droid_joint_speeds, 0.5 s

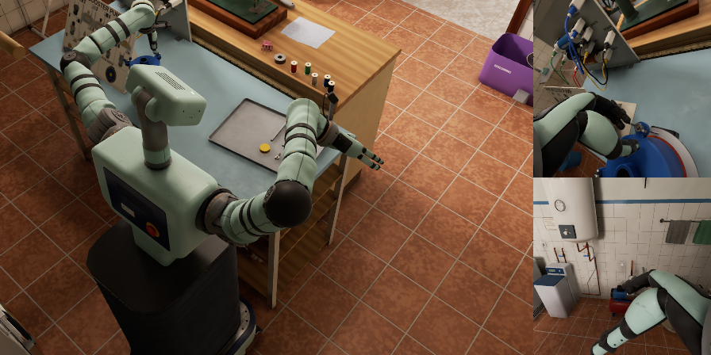R joints 23 147 7 130 -119 105 -50, 370 -392 480, 68 -20 -71, -27 -96 2, 81, tips 13 -10 103, 18 89 104, 3 90 105. L joints 48 87 -31 83 100 -104 93, 493 554 260, -11 -15 -98, -59 -79 19, 25, tips 12 -21 104, 20 -58 105, 6 -58 105. Torso joints 272. Base. Camera -447 -715 1438, 49 38 -79, 63 -78 1

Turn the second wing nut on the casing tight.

[0.01, 0.00, 0.00, 0.01, 0.00, 0.00, 0.00, 0.00, 0.000, 0.000, 0.000, 0.000, 0.000, 0.000, 0.000, 0.000, 0.000, 0.54, -0.20, -0.63, -0.21, 0.57, -1.01, 2.20, 0.69, 0.000, 0.000, 0.000, 0.000, 0.000, 0.000, 0.000, 0.000, 0.000, 0.000, 0.000, 0.000, 0.000]
